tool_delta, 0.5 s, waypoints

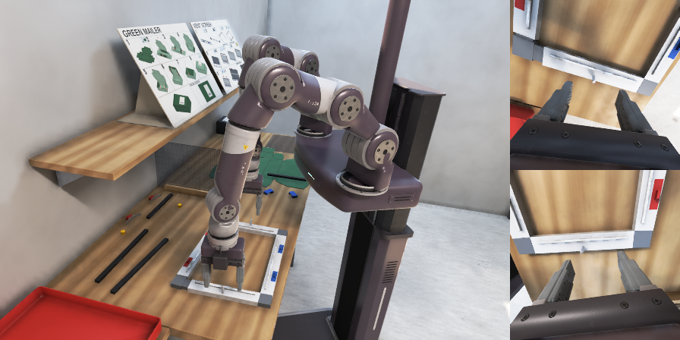R -4 616 963, -1 100 -1, -99 -1 12, 70. L -51 615 631, 1 100 0, 100 -1 -9, 70. Base. Camera 681, 2 44 90, 100 -4 0

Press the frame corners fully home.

R490490526500500512500 L487487522501500514500 B500500500
